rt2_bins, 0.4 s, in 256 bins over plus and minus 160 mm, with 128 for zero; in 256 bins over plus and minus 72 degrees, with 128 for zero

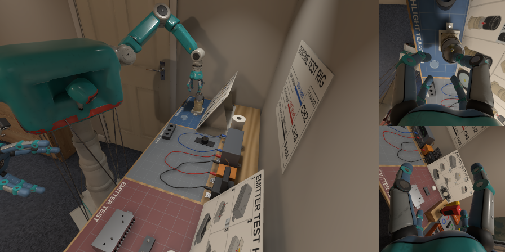R 465 -223 311, 60 72 -34, 79 -60 12, 126, tips 0 -73 123, 72 0 123, 0 72 123, -72 0 123. L 216 643 171, 0 -1 -100, 34 94 -1, 58, tips 0 36 123, 35 0 123, 0 -35 123, -36 0 123. Base. Camera 911 -223 664, -52 63 -58, 74 67 5

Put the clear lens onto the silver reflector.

0 128 128 128 128 128 128 0 128 128 128 128 128 128 128 128 128 128 128 128 124 68 97 128 129 146 138 128 128 128 128 128 128 128 128 128 128 128 128 128 128 128
